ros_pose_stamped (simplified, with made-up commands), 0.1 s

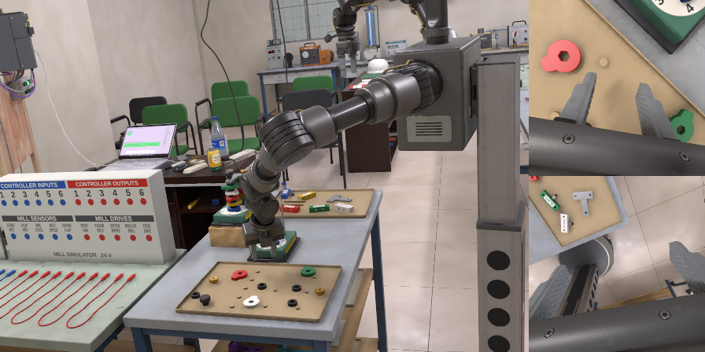R 469 -425 488, 0 0 -100, 0 -100 0, 110. L 493 361 73, 28 -34 -90, -78 -63 0, 45. Base. Camera -280 1692 746, 47 -84 -27, -88 -45 -12
right_pose: {position: {x: 0.4694, y: -0.4255, z: 0.4882}, orientation: {x: -1.000, y: 0.000, z: 0.000, w: 0.000}}
right_gripper: {position: 0.1100}
left_pose: {position: {x: 0.4930, y: 0.3611, z: 0.0733}, orientation: {x: 0.878, y: -0.421, z: 0.204, w: 0.098}}
left_gripper: {position: 0.0449}
base: {forward: 0.0000, left: 0.0000, turn_left: 0.000}

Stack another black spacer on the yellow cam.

right_pose: {position: {x: 0.4693, y: -0.4254, z: 0.4881}, orientation: {x: -1.000, y: 0.000, z: 0.000, w: 0.000}}
left_pose: {position: {x: 0.4782, y: 0.4054, z: 0.0674}, orientation: {x: 0.880, y: -0.418, z: 0.204, w: 0.097}}
left_gripper: {position: 0.0419}
